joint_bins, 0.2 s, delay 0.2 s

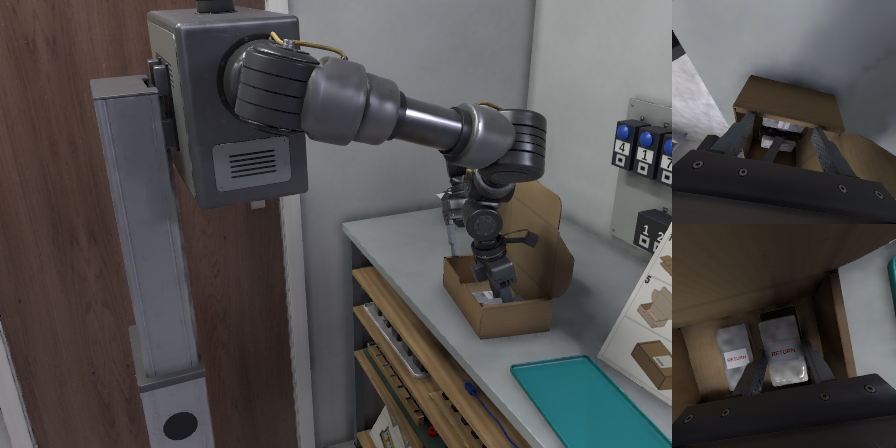R joints 74 9 -116 74 -55 -25 -11, 570 -119 42, 29 -7 -96, -23 -97 0, 48. L joints 68 4 -86 36 -66 13 16, 600 44 91, -10 -46 -88, 98 -22 0, 80. Torso joints 926. Base. Camera -162 -1043 707, 33 86 -39, 93 -37 -4

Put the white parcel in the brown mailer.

128 128 128 128 128 128 128 135 128 128 128 128 128 128 128 186 128 128 128 128
